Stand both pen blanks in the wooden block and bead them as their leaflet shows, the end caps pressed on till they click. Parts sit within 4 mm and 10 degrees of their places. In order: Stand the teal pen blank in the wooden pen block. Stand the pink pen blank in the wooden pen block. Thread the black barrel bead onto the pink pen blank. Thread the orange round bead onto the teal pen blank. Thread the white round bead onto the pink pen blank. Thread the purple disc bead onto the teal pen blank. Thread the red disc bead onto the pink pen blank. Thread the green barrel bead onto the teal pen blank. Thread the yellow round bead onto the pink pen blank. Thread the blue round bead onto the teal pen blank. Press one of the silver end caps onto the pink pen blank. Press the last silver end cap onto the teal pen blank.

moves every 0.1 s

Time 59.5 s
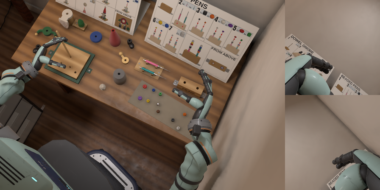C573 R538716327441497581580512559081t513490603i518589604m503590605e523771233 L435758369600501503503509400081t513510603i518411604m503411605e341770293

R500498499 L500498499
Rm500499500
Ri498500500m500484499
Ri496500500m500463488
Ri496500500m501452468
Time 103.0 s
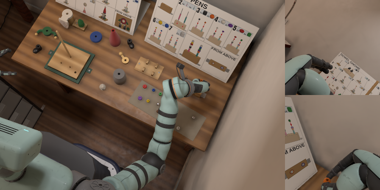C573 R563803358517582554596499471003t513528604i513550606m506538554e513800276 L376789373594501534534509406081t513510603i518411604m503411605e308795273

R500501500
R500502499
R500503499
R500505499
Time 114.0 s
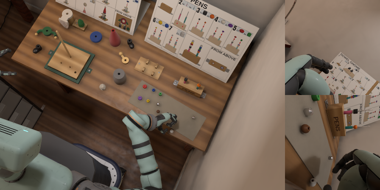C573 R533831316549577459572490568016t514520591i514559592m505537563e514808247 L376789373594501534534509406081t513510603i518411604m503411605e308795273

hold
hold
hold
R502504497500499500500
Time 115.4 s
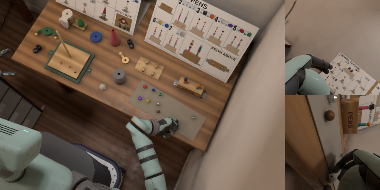C573 R536841313550576459570492570016t514520591i514560591m505537563e518805243 L376789373594501534534509406081t513510603i518411604m503411605e308795273

Rt501505500i501495500
hold
Ri500495500
Ri500495500
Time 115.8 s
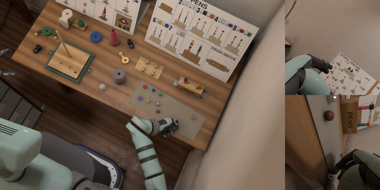C573 R536841313550576459570492570009t515524591i514556592m505537563e518805243 L376789373594501534534509406081t513510603i518411604m503411605e308795273

Rt500501500i501495500
Rt500502500i501495500
Rt500502500i501495500
Rt500503500i501495500
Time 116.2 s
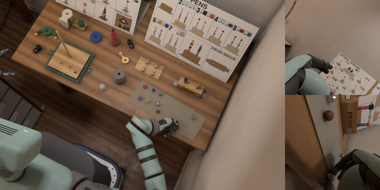C573 R536841313550576459571492570005t515526591i515552592m505537563e518805243 L376789373594501534534509406081t513510603i518411604m503411605e308795273

Ri500495500
Rt500499500i500499500
Rt500501498i500498498m500500498
Rt500502498i500497498m500500497
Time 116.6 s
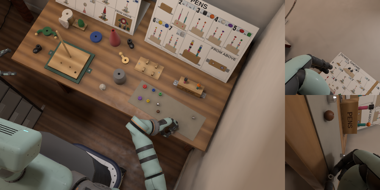C573 R536841313550577459570492570004t514526590i515550591m505537562e518805243 L376789373594501534534509406081t513510603i518411604m503411605e308795273

Rt501504498i501496498
Rm500500497
Rm500500497
Rt500503499
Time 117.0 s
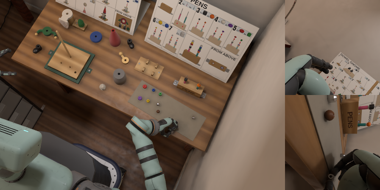C573 R536841313550576459571492570003t515527590i515549591m505537558e518805243 L376789373594501534534509406081t513510603i518411604m503411605e308795273

R500498499m500500497
R500491500
R500484501501500500500i500497500m500500498
R501480505505503501500t500502499i500498500
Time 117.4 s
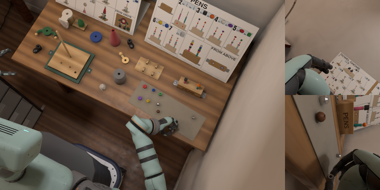C573 R536837314549577460571491570003t515527590i515549591m505537556e518805243 L376789373594501534534509406081t513510603i518411604m503411605e308795273

R503479509509507502500
R505482513512509503500m500500501e496502511
R505485516514510503500
R505486517515510504500
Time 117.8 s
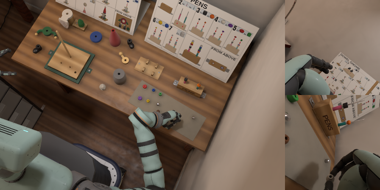C573 R538830321540587469581483557004t515527590i515549592m505537556e516807248 L376789373594501534534509406081t513510603i518411604m503411605e308795273

R505487516515510504500
R505487516515510504500
R506487516515511503500
R506487516515511503500
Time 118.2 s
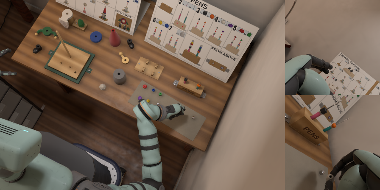C573 R540825329530594484590478538004t515527590i515549592m505537556e512808254 L376789373594501534534509406081t513510603i518411604m503411605e308795273

R505487516515510504500e497500514
R504487515515510504500
R505487515515510503500m500500501
R505487516515510503500t501503499i501497498
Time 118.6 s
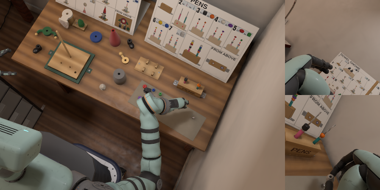C573 R542820337523597502596477518004t515527590i515549592m505537557e510809260 L376789373594501534534509406081t513510603i518411604m503411605e308795273

R505487516515510504500i501496498m500500499
R504488515515511504500t501504499
R504488515515511504500
R505488516515510504500t500504499m500501499e498496514
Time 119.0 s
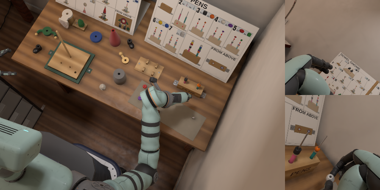C573 R544815345518596521598483498003t515527590i516549591m505537556e507808267 L376789373594501534534509406081t513510603i518411604m503411605e308795273

R505488516515510503500m500501499e499495514
R505488515515511503500e496496514
R504488515515510504500e495496515
R504488516515510504500e496496514
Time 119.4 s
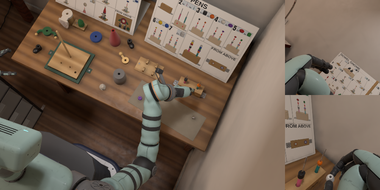C573 R546810353517591539597491479004t515527590i516549591m505538555e505807274 L376789373594501534534509406081t513510603i518411604m503411605e308795273

R504488516515510504500
R504489514514510503500
R503490512512509503500
R503492510510507502500
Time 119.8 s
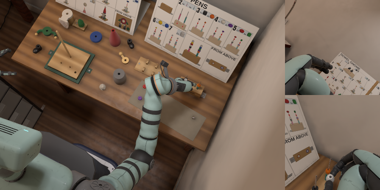C573 R548806360518582553593502464004t515527590i516549591m505538555e503805280 L376789373594501534534509406081t513510603i518411604m503411605e308795273

R502494506507504501500
R501496503503502501500i500497499
Rt501502499i500498499
Rm500499501
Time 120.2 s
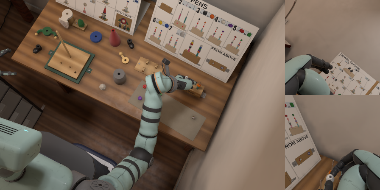C573 R548805362519580556592505462004t515527590i515549591m505538555e502804282 L376789373594501534534509406081t513510603i518411604m503411605e308795273

Ri500498499m500499502
hold
hold
R500499498
R501499498
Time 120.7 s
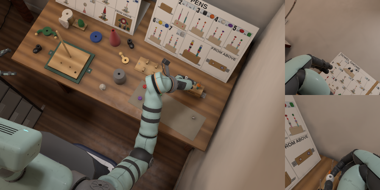C573 R548805361519580556592505462004t515527590i515549591m505537556e502804281 L376789373594501534534509406081t513510603i518411604m503411605e308795273

hold
hold
hold
R501499504
R503500508
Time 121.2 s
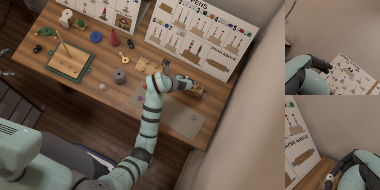C573 R549805362519580556592505462004t515527590i515549591m505537556e503803282 L376789373594501534534509406081t513510603i518411604m503411605e308795273

R503501509
R503501507501500500500
R502501503
R500501500
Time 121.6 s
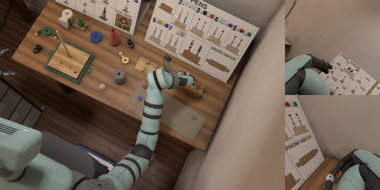C573 R550807366519580557592505462004t515527590i515549591m505537556e503802284 L376789373594501534534509406081t513510603i518411604m503411605e308795273

R500502499
R500503498
R500505498
R500506499e503500497
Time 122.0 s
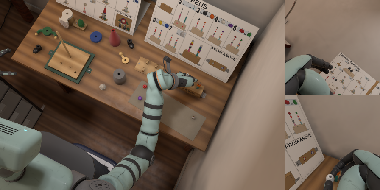C573 R550809366519580557592505462004t515527590i515549591m505537556e503802283 L376789373594501534534509406081t513510603i518411604m503411605e308795273

R500509499e504500496
R500512499
R500515499
R499516499
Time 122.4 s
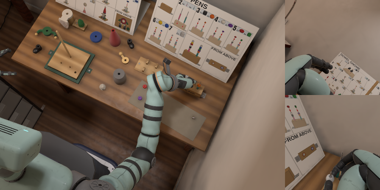C573 R550814366519580557592505462004t515527590i515549591m505537556e504803281 L376789373594501534534509406081t513510603i518411604m503411605e308794273

R499511499
R500504499
hold
R500499499t499503499m500500501
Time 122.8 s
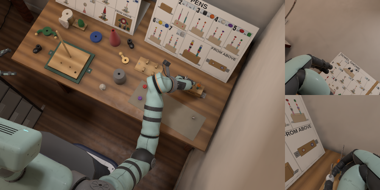C573 R550818366519580557592505462004t515527590i515549591m505537556e504804280 L376789373594501534534509406081t513510603i518411604m503411605e308795273

hold
hold
Rt500502499
Rt500501500i500499500
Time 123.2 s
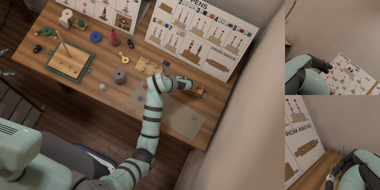C573 R550818366519580557592505462003t514527590i515549591m505536557e504804280 L376789373594501534534509406081t513510603i518411604m503411605e308795273

Rt501499500i500501500
Rt501498500
Rt500498500i500502500
Rt500497500i500503500
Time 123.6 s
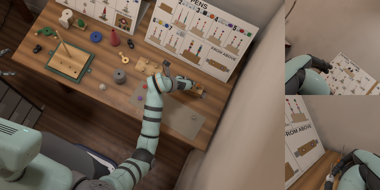C573 R550818366519580557592505462006t515525590i515551592m505537557e504804280 L376789373594501534534509406081t513510603i518411604m503411605e308795273

Rt499495500i499507500
Ri499507500m500500503
Rm500500504
hold
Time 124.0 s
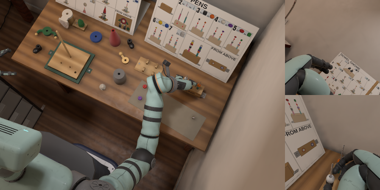C573 R550818366519580557592505462014t514520590i514558592m505536560e504804280 L376789373594501534534509406081t513510603i518411604m503411605e308795273

R500498498m500500502
R497498492
R494498485m500500501
R490499481500496500500
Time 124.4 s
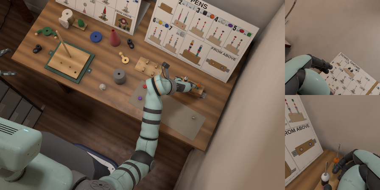C573 R548818363519580557592505462015t514520590i514558592m505536562e503806277 L376789373594501534534509406081t513510603i518411604m503411605e308794273

R485501482500492499500e500511476
R481504486499487499500e504509474
R479507490499483499500e506508473
R477508492499482499500e507506473
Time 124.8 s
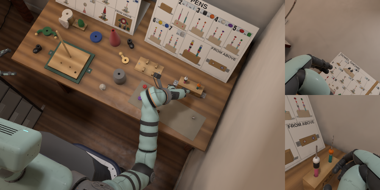C573 R540820357510580559598503480015t514520590i514559592m505536562e504810266 L376789373594501534534509406081t513510603i518411604m503411605e308795273

R476507493499481500500e509503473
R476507493500480500500
R477508492500481500500
R476508492499481500500
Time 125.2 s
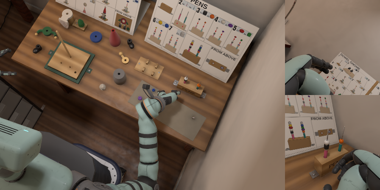C573 R529823353494581559600502508015t514520590i514559592m505536562e508811255 L376789373594501534534509406081t513510603i518411604m503411605e308795273

R476508493499480499500
R477507494500480499500e515492479
R476507493500481500500e515491481
R476508493499481500500
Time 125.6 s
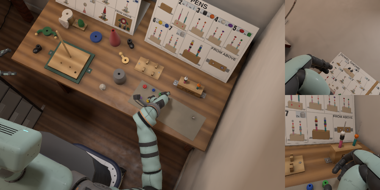C573 R518827350479582554593501536015t514520590i514559592m505536562e513809246 L376789373594501534534509406081t513510603i518411604m503411605e308795273

R476508493499480500500
R477507493500481500500
R480506494500483499500
R485504496500487499500
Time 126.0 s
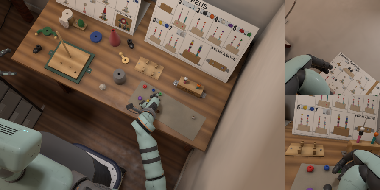C573 R508831347467583545580500560015t514520590i514559592m505536562e517806241 L376789373594501534534509406081t513510603i518411604m503411605e308795273

R490502497500491500500
R495500498
hold
hold
hold
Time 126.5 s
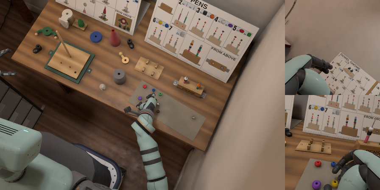C573 R505832347463583542575500566015t514520590i514559592m505536562e519804240 L376789373594501534534509406081t513510603i518411604m503411605e308795273

hold
hold
R499498500
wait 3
R498503503
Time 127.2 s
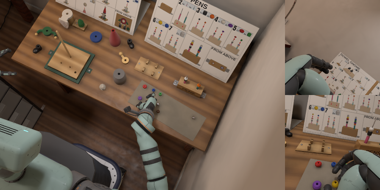C573 R505832347463583543575500566015t514520590i514559592m505536562e519804240 L376789373594501534534509406081t513510603i518411604m503411605e308795273

R495508506
R492513509
R491517510
R493515507
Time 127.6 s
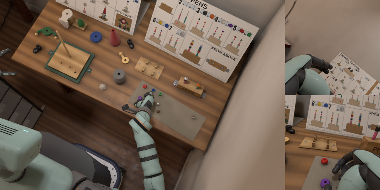C573 R502838351463583542575500566015t514520590i514559592m505536562e515807244 L376789373594501534534509406081t513510603i518411604m503411605e308795273

R495510504
R498505501500500500500
hold
hold
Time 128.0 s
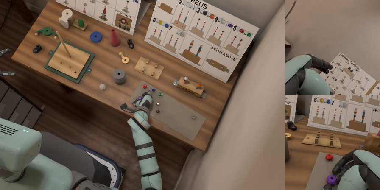C573 R500841352463583542575500566015t514520590i514558591m505536562e513809245 L376789373594501534534509406081t513510603i518411604m503411605e308795273

Rt500505500i500495500
hold
hold
Ri501495500
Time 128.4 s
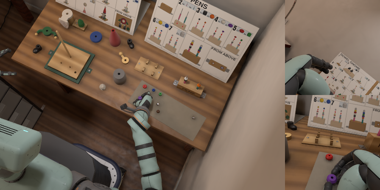C573 R500841352463583542575500566008t515524590i515554592m505536562e513809245 L376789373594501534534509406081t513510603i518411604m503411605e308795273

Rt500502500i501495500
Rt500501500i501497500
Rt500500499i500499499
Rt500502499i500498498m500500497
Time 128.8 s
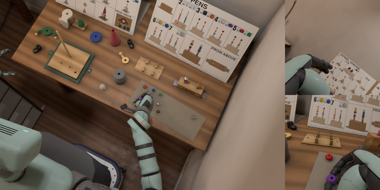C573 R500841352463583542575500566007t515524590i515552592m505536562e513809245 L376789373594501534534509406081t513510603i518411604m503411605e308795273

R500495500t500501499e505497501
R500487499t500502500i500498500
R507479499500502500500i500498500m500500497
R520473500500507500500
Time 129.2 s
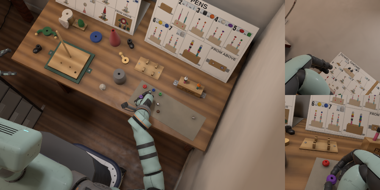C573 R503835352464583543577500564007t515525590i515552592m505537558e515807245 L376789373594501534534509406081t513510603i518411604m503411605e308795273

R531470500500512500500t500502499i500497499
R539471500500516500500
R544471501500517500500
R545472501500518500500t500503499e507493511
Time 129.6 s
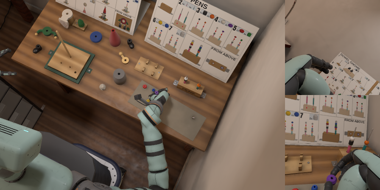C573 R521823353475583550590501544006t515525590i515551592m505537557e518805248 L376789373594501534534509406081t513510603i518411604m503411605e308795273

R545472501500518499500i501497499
R546473501500518499500i501496498m500500499
R547475501501517499500t501504499m500501498
R547476501501516499500
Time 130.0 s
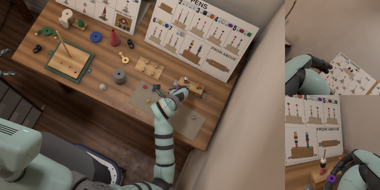C573 R542812354489582555598500520006t515525590i515551591m505537556e521802254 L376789373594501534534509406081t513510603i518411604m503411605e308795273

R547478501500515500500e510487517
R546482501500514500500m500500499e511485517
R539486501500512499500e509488514
R527491500500508499500
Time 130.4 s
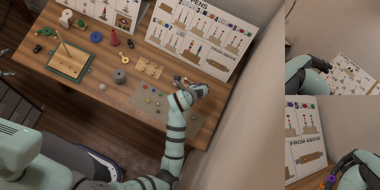C573 R560806355499583556600501501006t515525590i515551591m505537555e525796260 L376789373594501534534509406081t513510603i518411604m503411605e308795273

R516495500500504499500
Rt500503499i500497499
Rt500502499m500500501
hold
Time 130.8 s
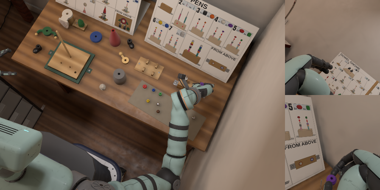C573 R563805355500583556600500499006t515525590i515551592m505537555e526795262 L376789373594501534534509406081t513510603i518411604m503411605e308795273

Rm500500502
R500499502
R500500507
R499500510
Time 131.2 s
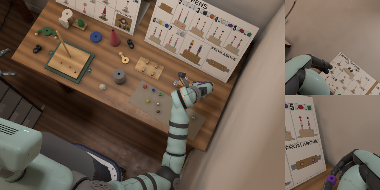C573 R563806358500583556600500499006t515525590i515551592m505537556e526795263 L376789373594501534534509406081t513510603i518411604m503411605e308795273

R499500509
R500501506
R500502501
R499502499
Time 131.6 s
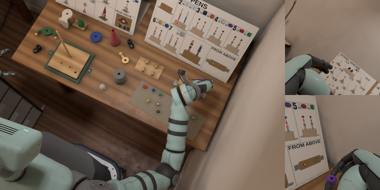C573 R563807360501583556600500499006t515525590i515551592m505537557e525794266 L376789373594501534534509406081t513510603i518411604m503411605e308795273

R499502499
R500504499
R500505499
R500507499
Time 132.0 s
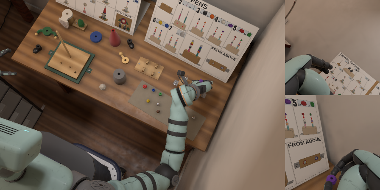C573 R563809360501583556600500499006t515525590i515551592m505537557e525795265 L376789373594501534534509406081t513510603i518411604m503411605e308795273

R500511499
R499514499
R499515499
R499513499
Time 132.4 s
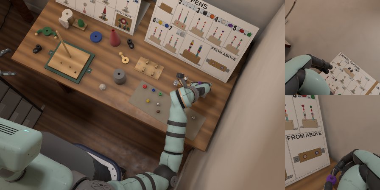C573 R563816360501583556600500499006t515525590i515551592m505537557e523797264 L376789373594501534534509406081t513510603i518411604m503411605e308795273

R500508499
hold
R499499499
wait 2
Ri500498499
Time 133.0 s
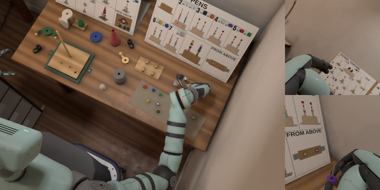C573 R563818360501583556600500499006t515525590i515551592m505537557e523797264 L376789373594501534534509406081t513510603i518411604m503411605e308795273

R500499499t500501500i500499500
Rt500499500i500501500
Rt500498500i500501500
Rt500498500i500502500
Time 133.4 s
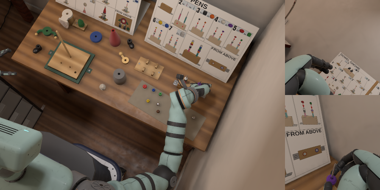C573 R563818360501583556600500499008t515524591i515552592m505537557e523797264 L376789373594501534534509406081t513510603i518411604m503411605e308795273

Rt500497500i500502499
Rt499495500i499506499m500500501
Rt499497500m500499503
Ri499504500m500499504
